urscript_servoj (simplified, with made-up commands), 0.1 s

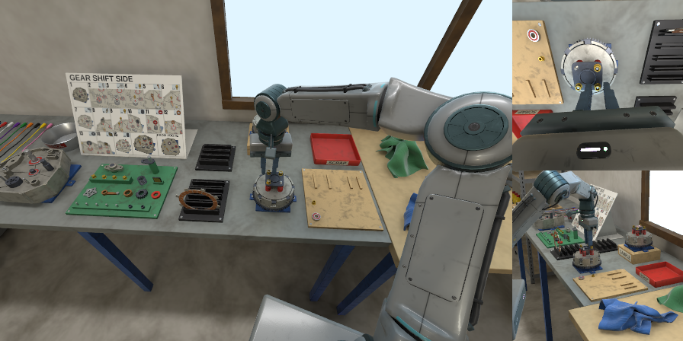R joints 9 43 71 97 -43 71 -130, 462 311 117, 0 0 -100, -37 93 0, 21. Torso joints 425. Base. Head 21 46. Camera -1 178 617, 65 24 -72, 35 -94 0
servoj([0.1547, 0.7541, 1.2358, 1.6959, -0.7504, 1.2475, -2.2647])
rq_move(206)
set_torso([0.425])
set_base([0.000, 0.000, 0.0000])
set_head([0.3585, 0.8088])

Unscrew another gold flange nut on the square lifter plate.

servoj([0.1231, 0.7035, 1.1603, 1.6954, -0.6882, 1.2093, -1.9876])
set_base([0.000, 0.000, 0.0003])
set_head([0.3562, 0.8089])
